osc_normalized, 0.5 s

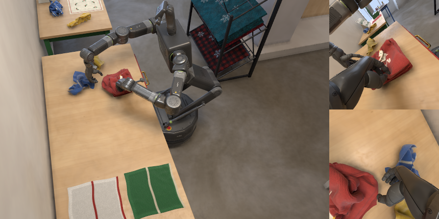R 591 26 852, -62 -16 -77, 73 23 -64, 43, tips 15 18 124, 21 76 125, 4 76 125, -13 77 122, -28 79 109. L 440 177 845, 2 -11 -99, -17 98 -11, 0, tips 18 -51 120, 29 -56 125, 5 -54 124, -12 -51 121, -27 -53 110. Base. Camera 690 1542 2383, -24 -57 -78, -95 31 6

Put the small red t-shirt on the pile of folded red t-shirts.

[-0.034, 0.051, -0.152, -0.013, 0.000, -0.014, 0.10, 0.000, 0.000, 0.000, 0.000, 0.000, 0.000, 0.000, 0.000, 0.000, 0.000, 0.000, 0.000, 0.000, 0.000, 0.000, 0.001, 0.000, -0.001, 0.000, 0.000, 0.000, 1.00, 0.000, 0.000, 0.000, 0.000, 0.000, 0.000, 0.000, 0.000, 0.000, 0.000, 0.000, 0.000, 0.000, 0.000, 0.000, 0.000, 0.000, 0.000]
